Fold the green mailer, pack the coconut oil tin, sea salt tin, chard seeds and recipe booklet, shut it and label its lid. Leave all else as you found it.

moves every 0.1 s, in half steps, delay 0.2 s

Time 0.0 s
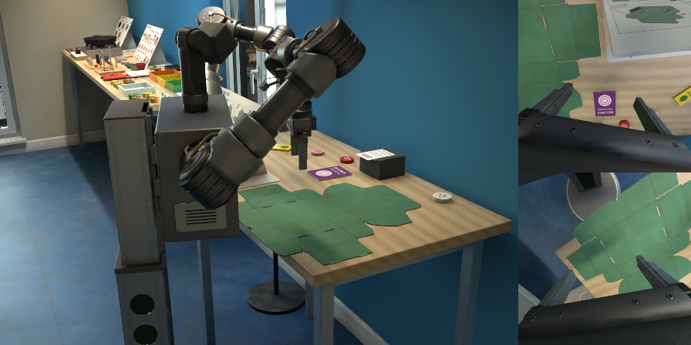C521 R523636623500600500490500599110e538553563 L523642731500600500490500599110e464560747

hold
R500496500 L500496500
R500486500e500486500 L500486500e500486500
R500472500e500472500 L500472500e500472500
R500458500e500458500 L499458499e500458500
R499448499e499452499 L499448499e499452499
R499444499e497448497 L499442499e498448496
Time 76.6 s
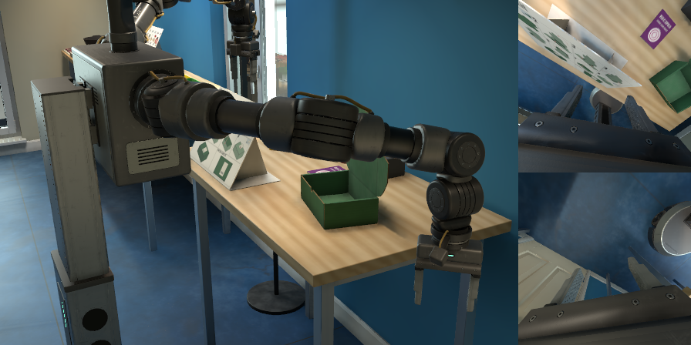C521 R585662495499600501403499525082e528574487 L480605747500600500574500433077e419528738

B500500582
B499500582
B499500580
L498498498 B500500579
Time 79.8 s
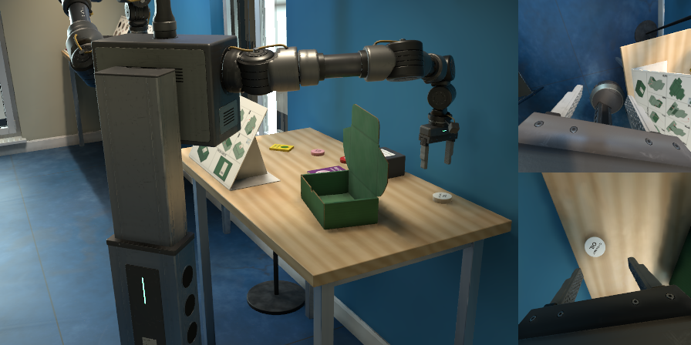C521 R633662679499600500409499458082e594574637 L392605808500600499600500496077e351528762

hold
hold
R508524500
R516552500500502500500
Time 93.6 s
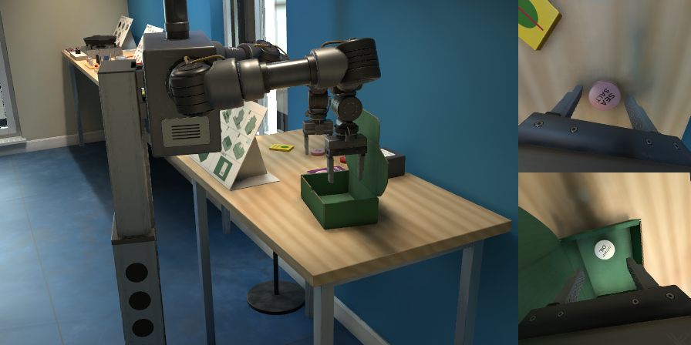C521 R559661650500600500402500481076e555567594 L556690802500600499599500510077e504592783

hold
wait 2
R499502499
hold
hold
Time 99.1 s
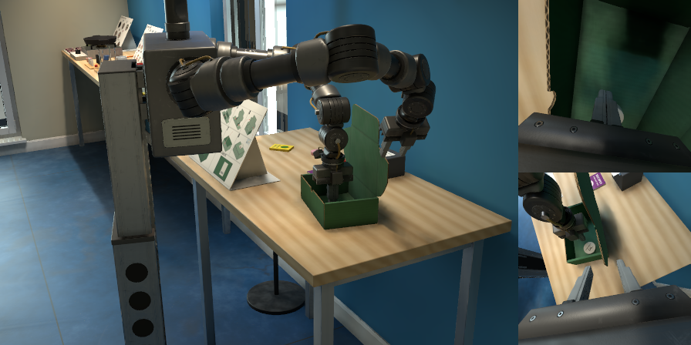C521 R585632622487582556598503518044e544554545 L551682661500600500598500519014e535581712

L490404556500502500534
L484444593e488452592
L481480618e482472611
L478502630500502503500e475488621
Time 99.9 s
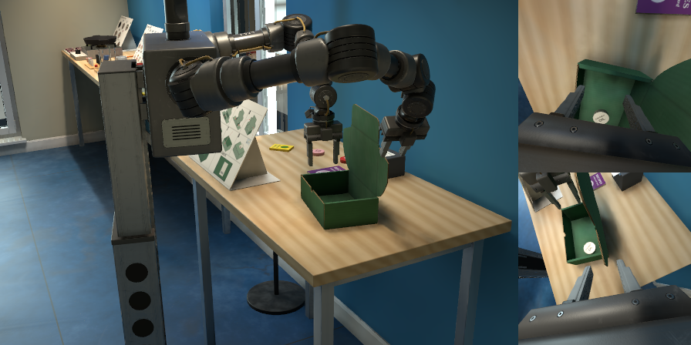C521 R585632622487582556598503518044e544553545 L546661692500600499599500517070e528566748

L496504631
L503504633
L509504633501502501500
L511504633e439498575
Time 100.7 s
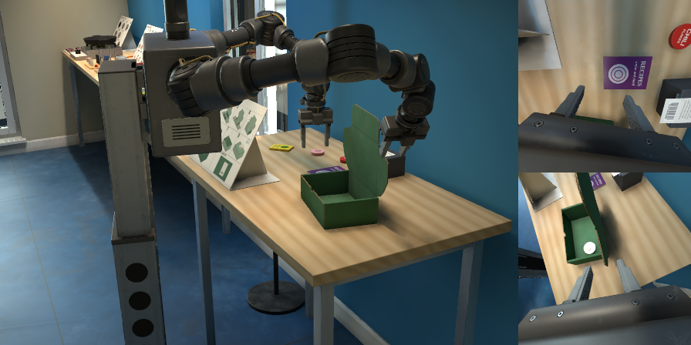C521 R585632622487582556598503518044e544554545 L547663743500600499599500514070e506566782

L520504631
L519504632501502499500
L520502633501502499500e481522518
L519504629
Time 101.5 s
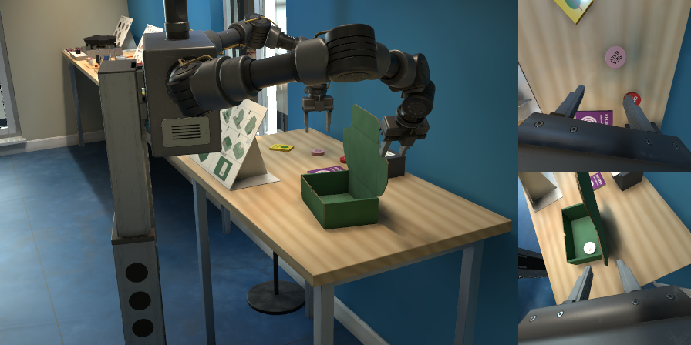C521 R585632622487582556598503518044e544554545 L554664793500600499599500511070e498570789

L502500517
hold
hold
hold
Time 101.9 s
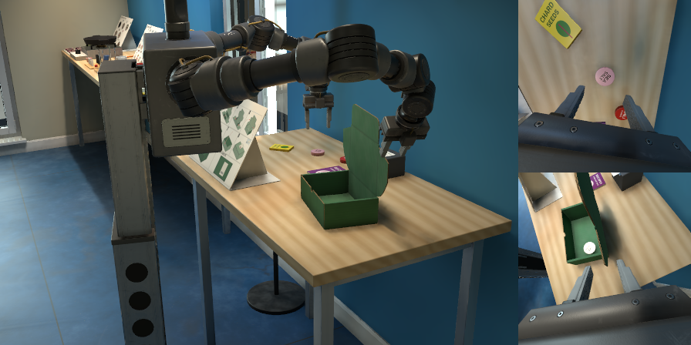C521 R585632622487582556598503518044e544554545 L556664801500600500599500510070e500571787

L500524500500500500506
L500548500
L499576501
L500586503
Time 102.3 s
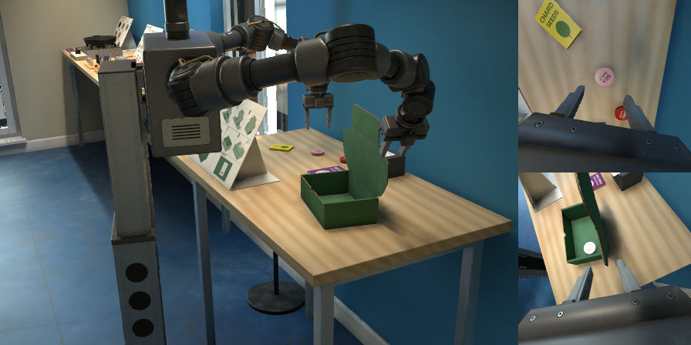C521 R585632622487582556598503518044e544554545 L555667801500600500599500510070e501574787

L499586504
L499572501
L500558500
L500546500
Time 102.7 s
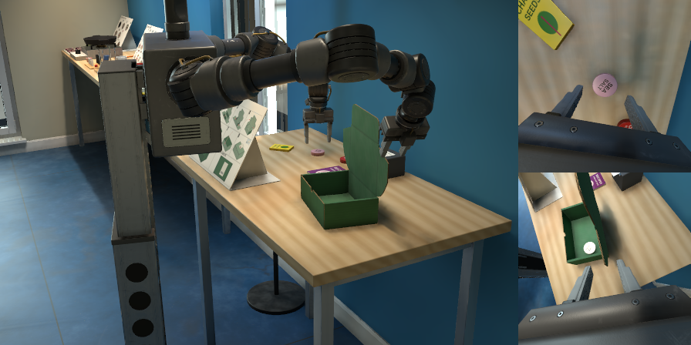C521 R585632622487582556598503518044e544554545 L555683802500600500599500510076e503584784

L500528500
hold
hold
hold
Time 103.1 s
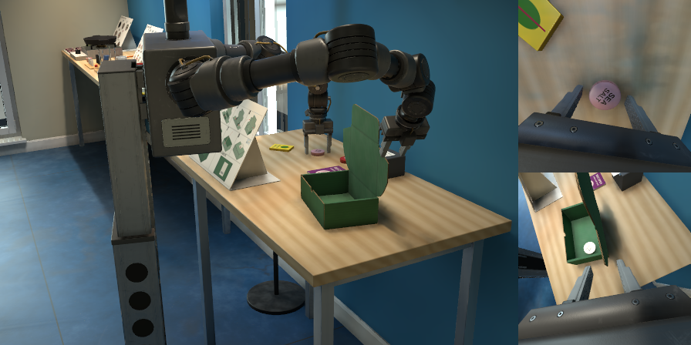C521 R585632622487582556598503518044e544554545 L555691802500600500599500510076e505589783

hold
L500500500500500500460
L500500500500500500460
L500500500500500500460
hold
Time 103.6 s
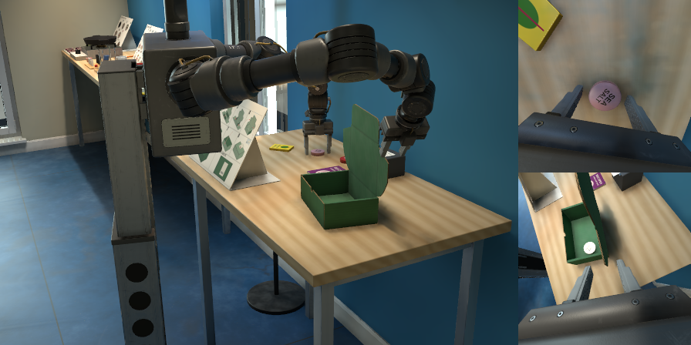C521 R585632622487582556598503518044e544554545 L555691802500600500599500510075e505589783

L500498500500500500460
L500498500500500500490
L500482500500500500490
L500454500500500500490
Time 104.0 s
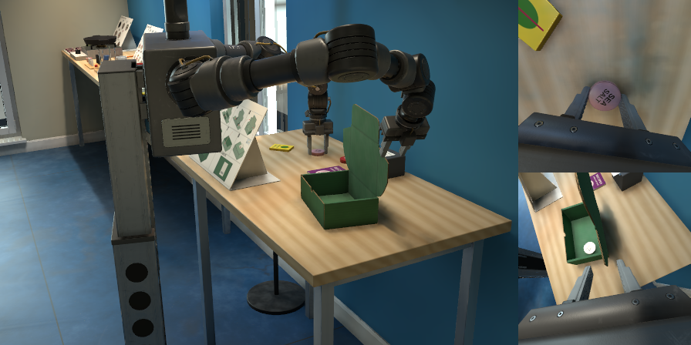C521 R585632622487582556598503518044e544554545 L555690802500600500599500510052e505589783

L500418500
L499388499
L496378487
L494384465
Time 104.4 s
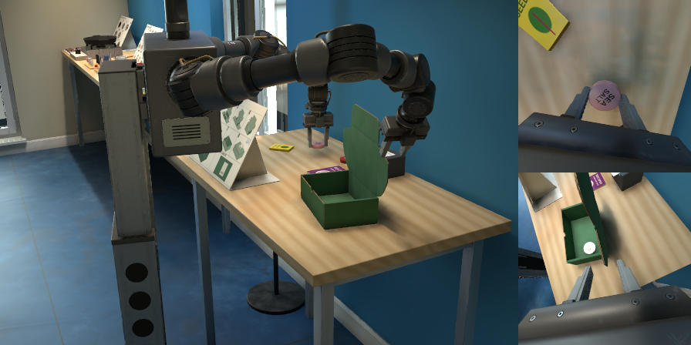C521 R585632622487582556598503518044e544554545 L556677802500600500599500510052e502580786

L489412430e477440514
L485452398499498501500e480458511
L483486375
L480500367499498501500
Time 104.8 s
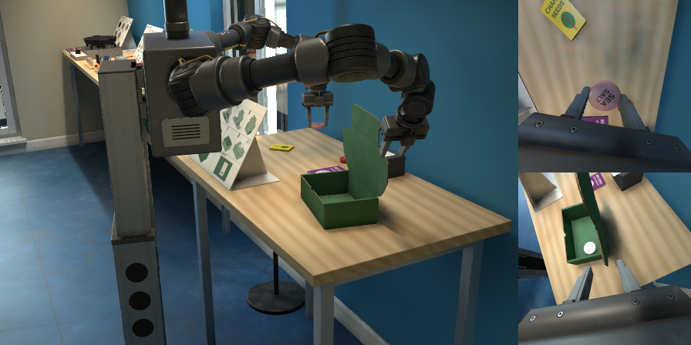C521 R585632622487582556598503518044e544554545 L554660791501600500599499511052e497568790

L480500364
L481500365499498501500
L480500367e534498472
L480500364499498501500e542498465
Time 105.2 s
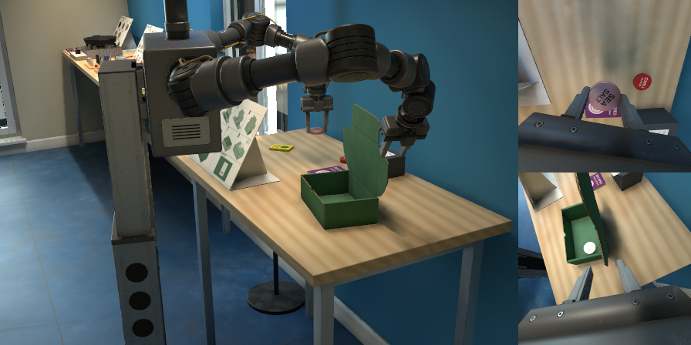C521 R585632622487582556598503518044e544554545 L550660765500600500599500512052e499568788

L481500365e549498456
L481500368500498500500e553496449
L484500365500498500500e562482432
L486500367499496501500e564480422
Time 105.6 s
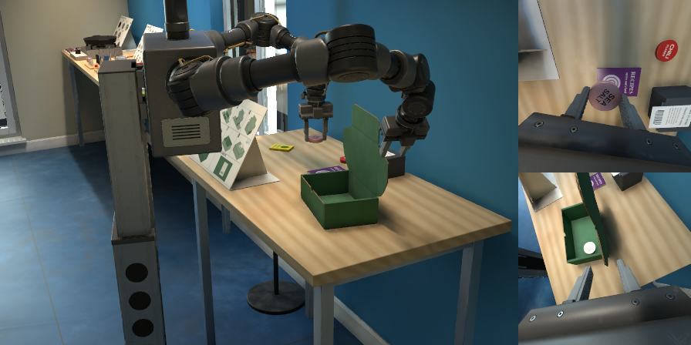C521 R585632622487582556598503518044e544554545 L547660739500600500599500513052e508567780

L490498365
L494498364
L501500366500498500500
L507500369
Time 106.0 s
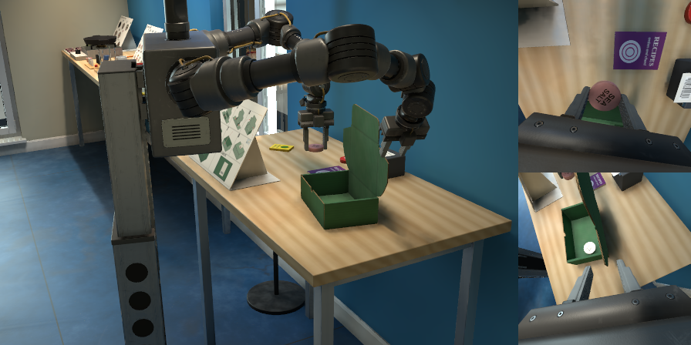C521 R585632622487582556598503518044e544554545 L545659713500600500599500515052e521565763

L513500369499498499500e549502386
L515500369
L520498367499498499500
L521498366500498500500
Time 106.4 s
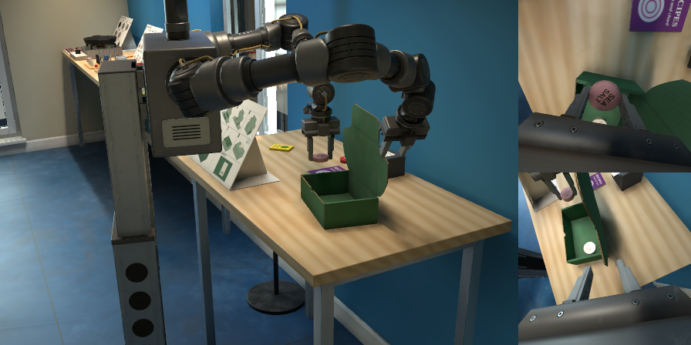C521 R585632622487582556598503518044e544554545 L547660688500600500599500516052e531566741

L521514380500498500500
L516540401
L510570438
L506590472
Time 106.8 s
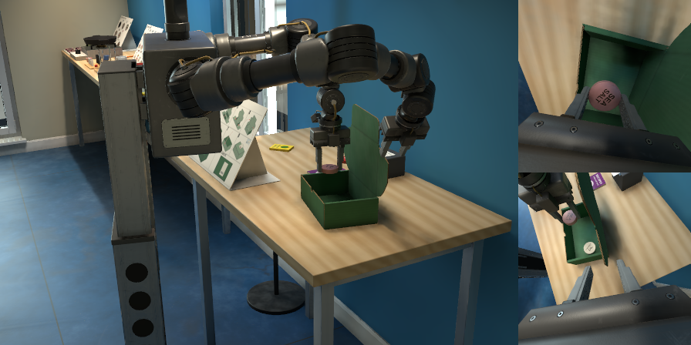C521 R585632622487582556598503518044e544554545 L550662665499600500598501518052e535570719

L501596496
L500594503
L500578503
L499564501
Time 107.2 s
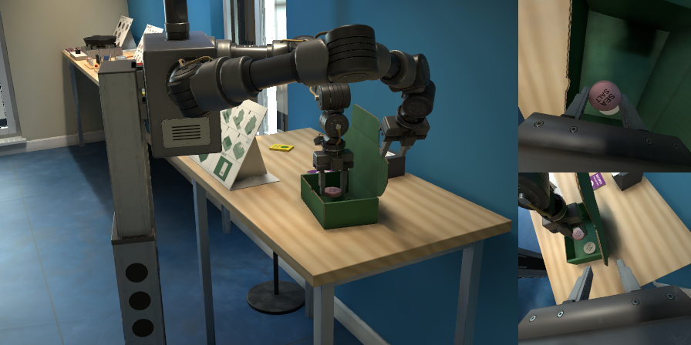C521 R585632622487582556598503518044e544554545 L551680661500600500598500518052e535583713

L499544501
hold
hold
hold
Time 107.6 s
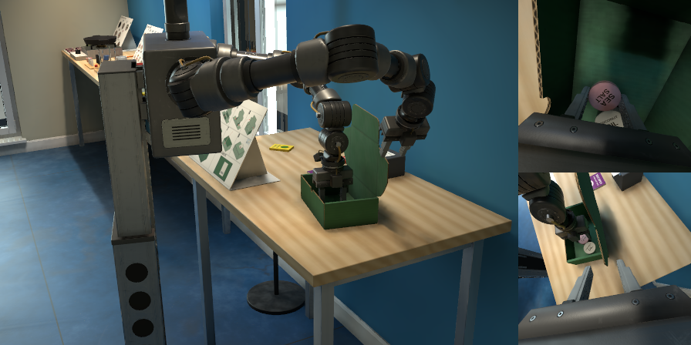C521 R585632622487582556598503518044e544554545 L551690661500600500598500518052e535591712

L501500501
L500500500
L500500500500498500518
hold
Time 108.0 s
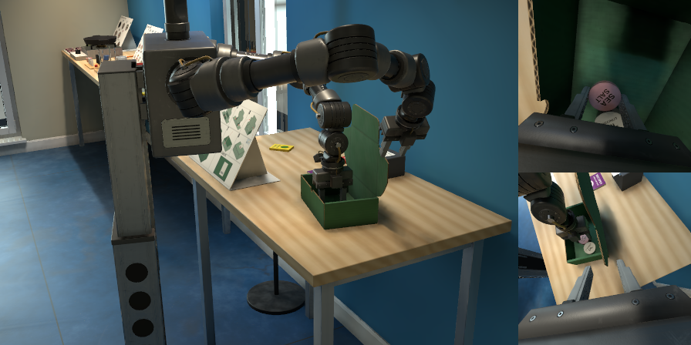C521 R585632622487582556598503518044e544554545 L551690661500600500598500518052e535591712

hold
hold
L500494500
L500470500
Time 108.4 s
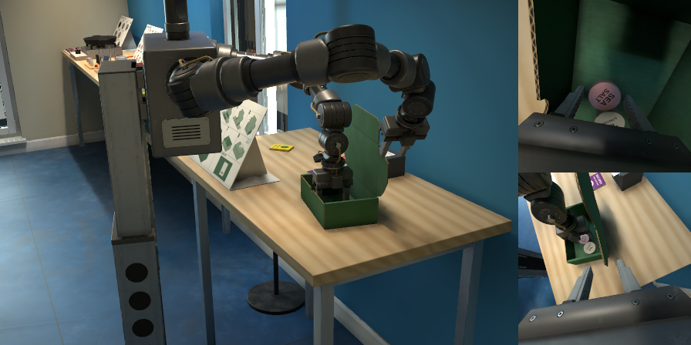C521 R585632622487582556598503518044e544554545 L551689661500600500598500519070e535591712

L500440500
L500406500
L499388504500502500500e502414517
L494388525500504500500e498394527
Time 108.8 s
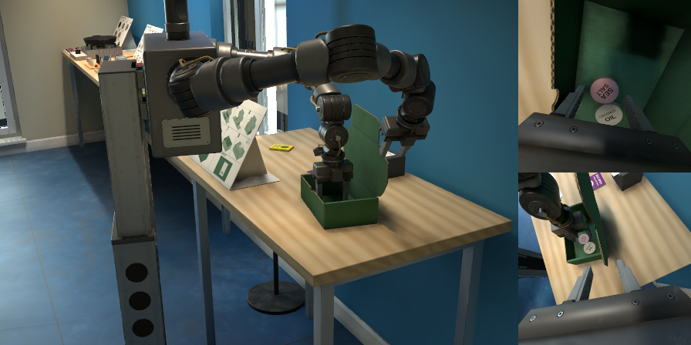C521 R585632622487582556598503518044e544554545 L551680661500600500598500519070e535584714

L489406552500506500500e493402554
L483444589501510501500e488436586
L479478614499512501500e482468609
L475500630500514503500e476488620
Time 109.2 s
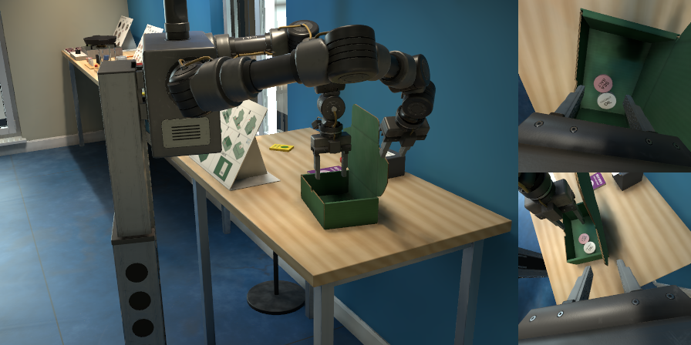C521 R585632621487582556598503518044e544554545 L550661669501600500599499515070e534567723

L476504631500514500500e469494618
L476502625500514500500e462494614
L475504627501514501500
L475502627501516501500
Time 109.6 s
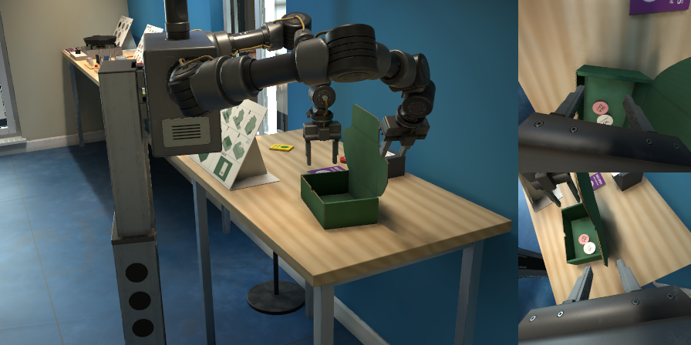C521 R585632622487582556598503518044e544554545 L545662694501600499600499505070e529565746

L475502627500516500500
L475504630500514500500
L475504627500514500500
L475504627501514501500
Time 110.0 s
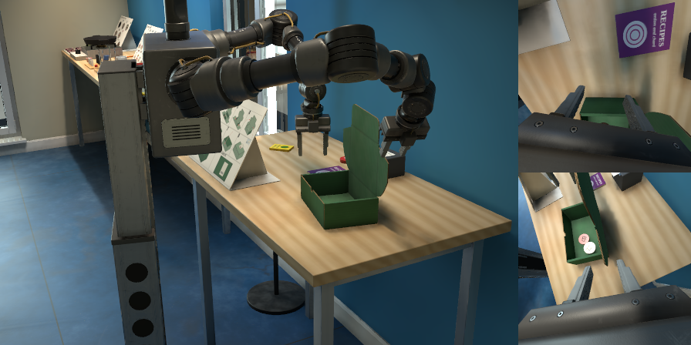C521 R585632622487582556598503518044e544554545 L540662719501600499600499495070e517564768

L476502625501514501500
L478502627501514501500
L476502625500514500500
L475502627500514500500
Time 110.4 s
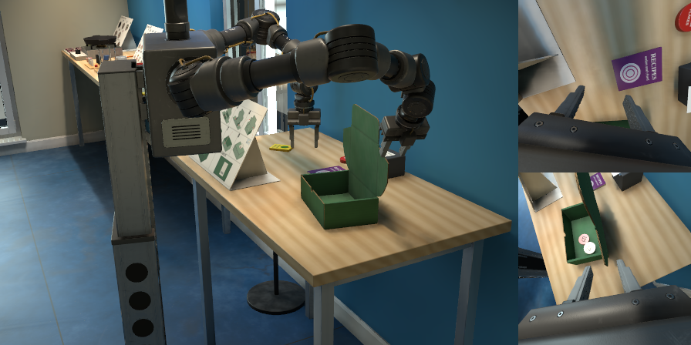C521 R585632622487582556598503518044e544554545 L536663744500600500599500485070e501565785

L475504627501514499500e415500556
L476502628501514499500e418498548
L476502625501514499500
L476502625500514500500
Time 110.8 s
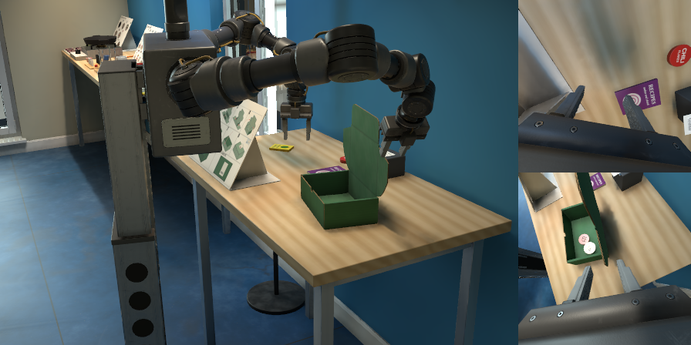C521 R585632622487582556598503518044e544554545 L531663768500600499597500476070e485566797

L478504627501514501500
L476504628501514501500
L476502628501514499500
L476502625501516499500
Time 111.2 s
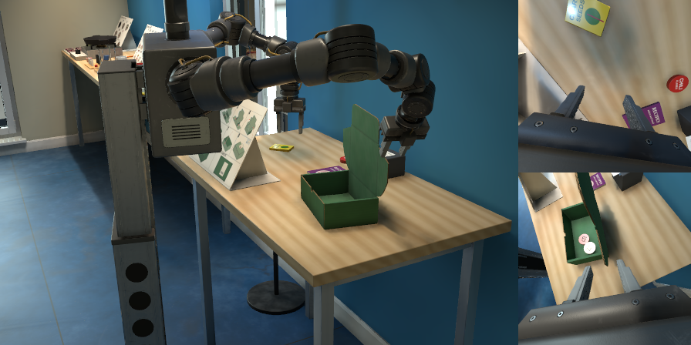C521 R585632622487582556598503518044e544554545 L527664792500600499594500467070e473568802

L476502620501514499500e471518511
L481502601503512500500
L486502575500508500500
L493500542
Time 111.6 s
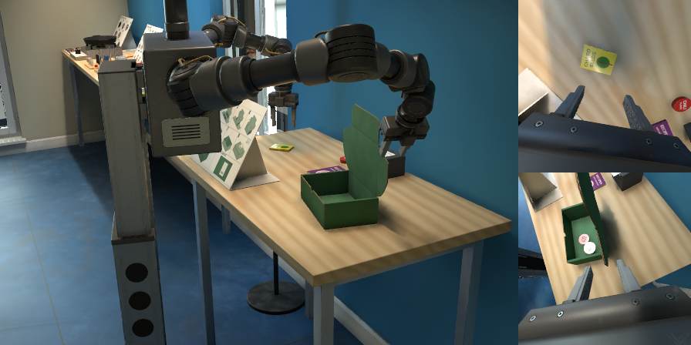C521 R585632622487582556598503518044e544554545 L522664815500600499591499459070e467571805

L497498517
L500498503503502500500
hold
hold
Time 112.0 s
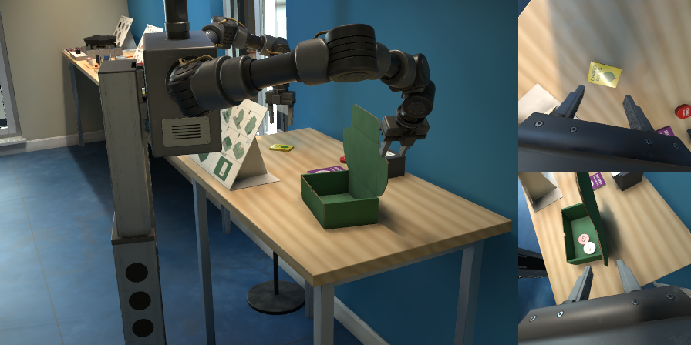C521 R585632622487582556598503518044e544554545 L521664821500600499590500457070e467571805

L501526501500500500539
L500554503
L500574506e517542498
L500576506
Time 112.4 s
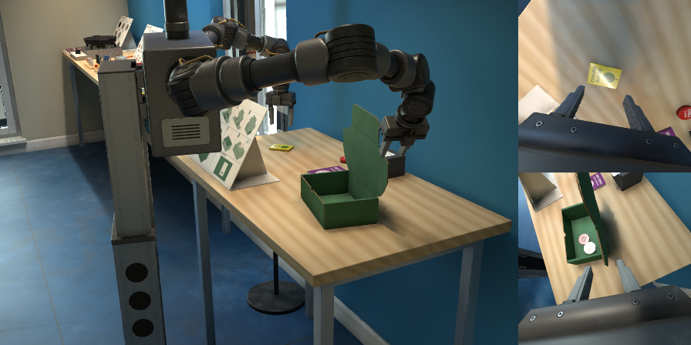C521 R585632622487582556598503518044e544554545 L521669821500600500590500456075e468573804

L500572506
L499568504501502499500
L500560503
L500552500
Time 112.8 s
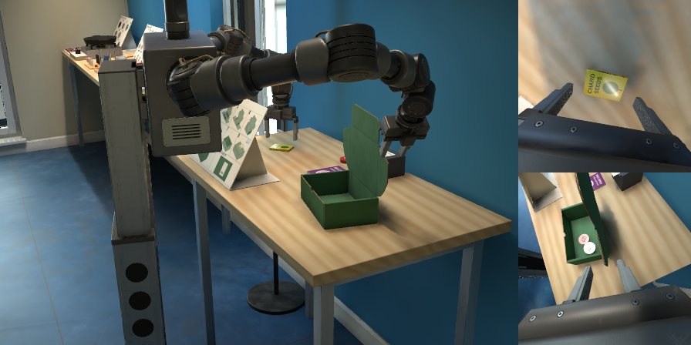C521 R585632622487582556598503518044e544554545 L521683822500600500590500456109e472581803

L500534500
hold
hold
hold
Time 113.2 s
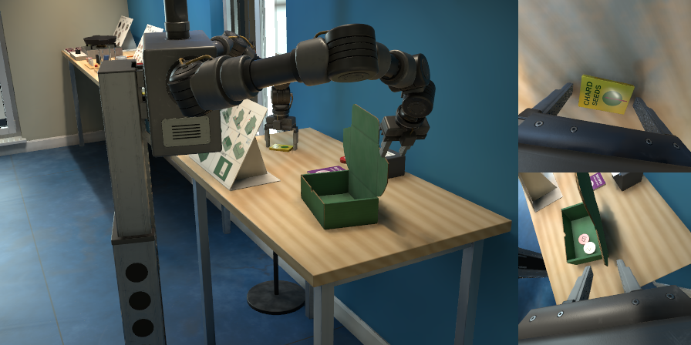C521 R585632622487582556598503518044e544554545 L521691823500600500590500455109e474586802

hold
hold
L500500500500500500460
L500500500500500500460
L500500500500500500460
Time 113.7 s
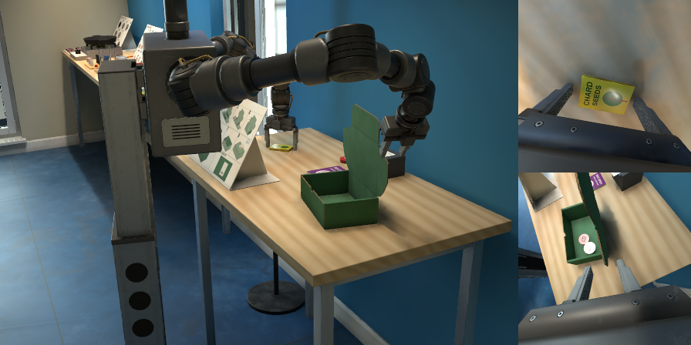C521 R585632622487582556598503518044e544554545 L521690823500600500590500455109e474585802

L499500499500500500460
L499500499500500500490
L500500500500500500490
L500484500500500500490
